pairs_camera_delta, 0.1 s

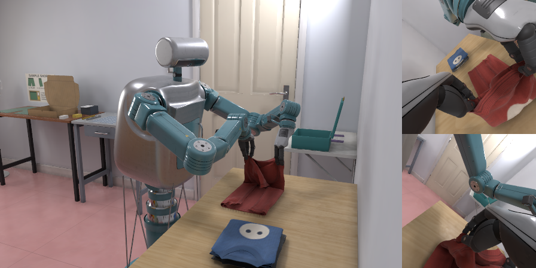R 195 96 1463, 9 92 37, 50 -37 79, 0, tips 16 42 123, 22 58 125, 4 57 124. L 321 112 1402, 4 94 33, 38 -32 87, 0, tips 13 -44 122, 21 -55 125, 3 -55 124. Base. Camera 580, 0 -97 -24

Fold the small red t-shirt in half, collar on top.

R: position x=-12 y=+3 z=-21 rotation rx=+1.3 ry=+0.1 rz=-0.6 grip=-1 thumb thumb_x=+2 thumb_y=+23 thumb_z=-11 index index_x=-2 index_y=-19 index_z=-8 middle middle_x=+1 middle_y=-8 middle_z=-4 | L: position x=-13 y=+2 z=-22 rotation rx=+0.7 ry=+0.0 rz=+0.0 thumb thumb_x=+5 thumb_y=-23 thumb_z=-12 index index_x=-1 index_y=+17 index_z=-8 middle middle_x=+1 middle_y=+6 middle_z=-3
